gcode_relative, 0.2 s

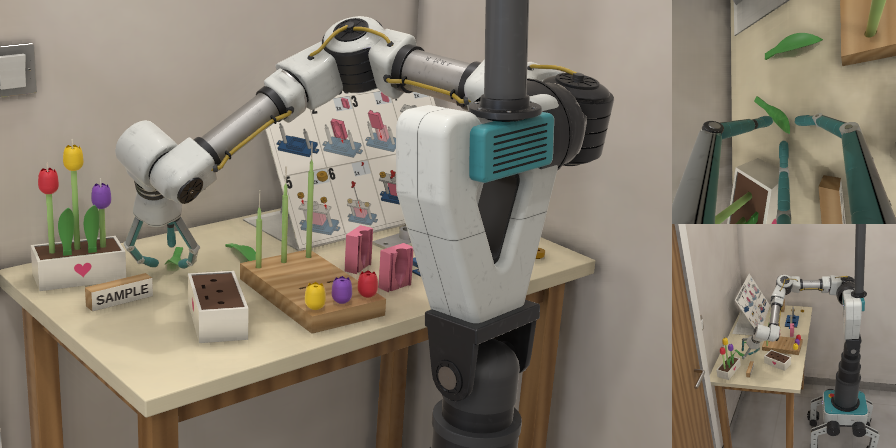R 662 58 34, 41 -40 -82, -59 57 -57, 40, tips 0 -26 200, 23 13 200, -23 13 200. Camera -847 1065 785, 69 -64 -36, -67 -74 4

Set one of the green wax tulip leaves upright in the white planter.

G91 G1 X1.8 Y-1.3 Z-4.9 A0.0 B0.0 C0.0 S40.1
